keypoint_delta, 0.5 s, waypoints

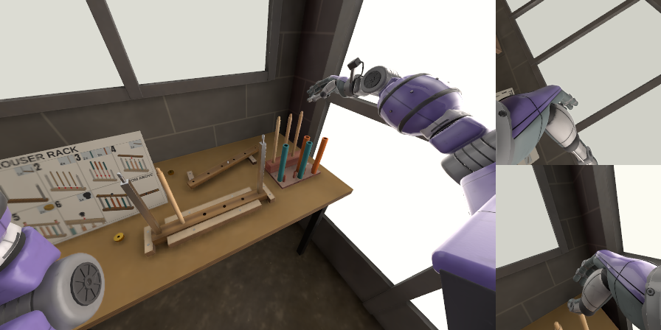R 240 205 650, -70 62 35, 30 -19 93, 34, tips 15 22 124, 24 71 125, 7 71 125, -10 40 66. L -353 -31 269, 24 -9 97, 97 0 -24, 96, tips 15 12 123, 21 -106 124, 4 -106 125, -13 -107 122. Base. Head -27 40. Camera 558, 0 65 76, 100 0 0

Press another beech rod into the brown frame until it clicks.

R485611523551550459565570466t500500500i500500500r500500499 L500500500 B500500500
